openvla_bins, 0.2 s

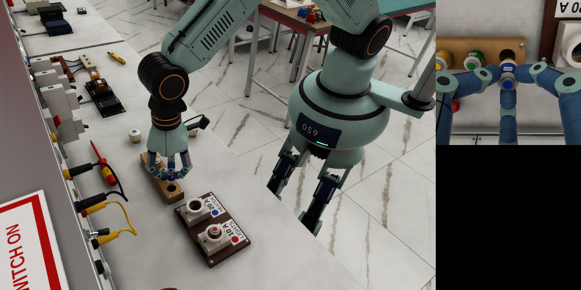R -113 63 696, -6 74 67, 5 68 -74, 16, tips 0 -17 145, 14 8 145, -14 8 146. Base. Camera 607, 5 -74 -67

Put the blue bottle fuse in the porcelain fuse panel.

141 121 104 128 128 128 1 128 128 128 128 128 128 128 128 128 128 128 128
